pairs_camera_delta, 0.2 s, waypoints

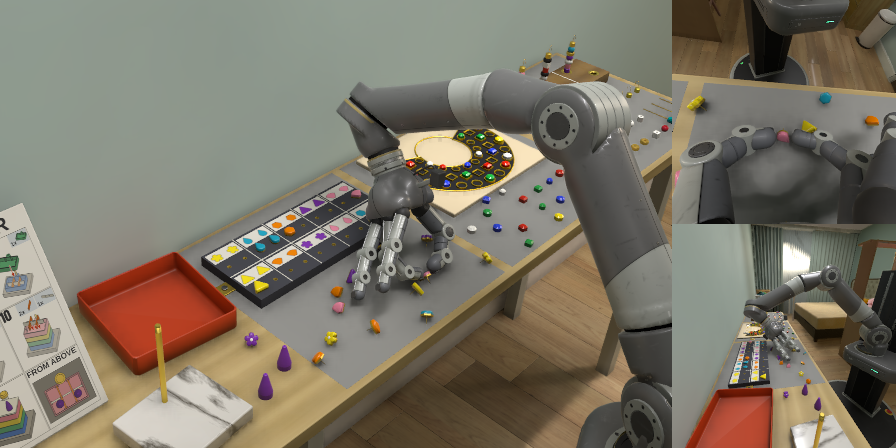R 147 80 1465, 34 94 -3, -73 24 -64, 19, tips 0 -22 158, 30 125 157, 0 20 161, -30 124 157. Base. Camera 939, 5 -80 -59

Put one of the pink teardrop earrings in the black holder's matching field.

position x=+0 y=+0 z=+0 rotation rx=+0.0 ry=+0.0 rz=+0.0 grip=-2 thumb thumb_x=+0 thumb_y=+3 thumb_z=+0 index index_x=+0 index_y=-1 index_z=+0 middle middle_x=+0 middle_y=-3 middle_z=-1 ring ring_x=+0 ring_y=+0 ring_z=+1 | base forward=+0 left=+0 turn_left=+0.0
